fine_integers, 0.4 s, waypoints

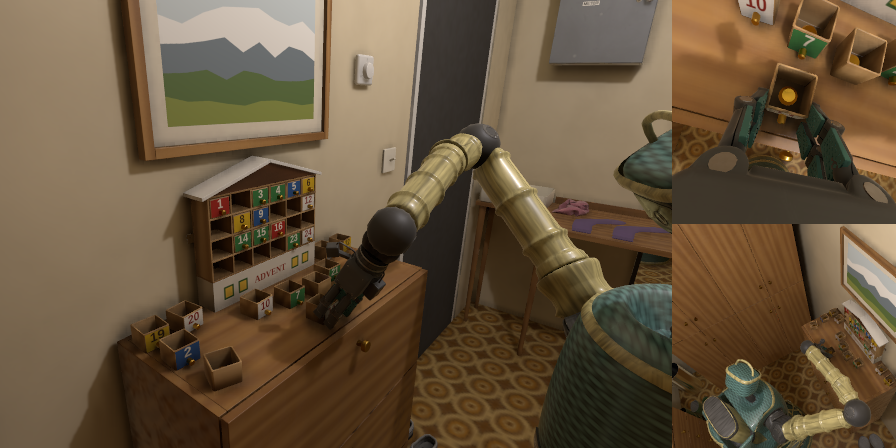R 602 -76 32, 48 -14 -87, -27 -96 1, 49. Camera 368 634 468, 30 -90 -32, -94 -33 3
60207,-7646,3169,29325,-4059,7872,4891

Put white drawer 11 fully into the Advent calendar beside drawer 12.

65065,-15842,14238,28397,-5245,9084,3706
